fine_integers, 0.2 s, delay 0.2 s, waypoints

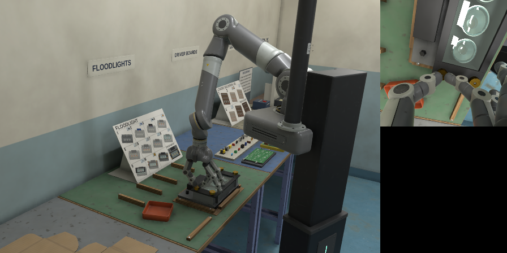R 350 203 110, 0 0 -100, -81 -58 0, 3, tips 0 -15 175, 30 103 172, 0 11 177, -30 107 171. Base. Camera -790 1114 830, 76 -57 -31, -59 -81 4
34976,20305,11048,27926,-14321,35,269,0,-1459,17471,3034,10294,17191,0,1139,17742,-3034,10695,17052,0,0,0

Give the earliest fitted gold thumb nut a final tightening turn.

34995,20496,10932,24433,-19793,88,0,0,1150,16069,3034,10094,17291,0,-2873,15138,-3034,9964,17408,-12,2,0
